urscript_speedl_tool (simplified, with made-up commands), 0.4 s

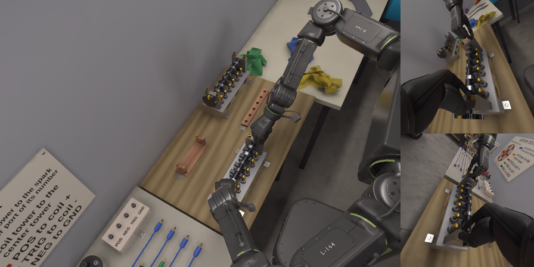R 139 954 582, 3 100 2, -80 3 -60, 0, tips 15 30 104, 14 46 105, 5 36 59, -8 34 53, -17 33 47. L 5 954 368, 0 100 -4, -6 -4 -100, 1, tips 13 -29 103, 14 -48 104, 6 -37 60, -8 -33 54, -18 -33 49. Base. Camera 1108, -8 83 55, 99 10 0

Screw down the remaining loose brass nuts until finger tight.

right: speedl(in_tool([0.000, 0.001, 0.001, 0.00, 0.01, 0.18]), a=5)
right: rq_move(254)
right: set_thumb([0.000, 0.000, 0.000])
right: set_index([0.001, -0.001, -0.003])
right: set_middle([0.000, 0.000, -0.007])
right: set_ring([0.000, 0.000, -0.006])
right: set_little([-0.001, 0.000, -0.006])
left: speedl(in_tool([0.000, 0.002, 0.001, 0.01, 0.00, 0.19]), a=5)
left: rq_move(255)
left: set_thumb([0.001, -0.005, -0.005])
left: set_index([0.002, 0.005, -0.007])
left: set_middle([0.000, 0.000, -0.009])
left: set_ring([0.000, 0.000, -0.006])
left: set_little([0.002, 0.000, -0.005])
set_base([0.000, 0.000, 0.002])
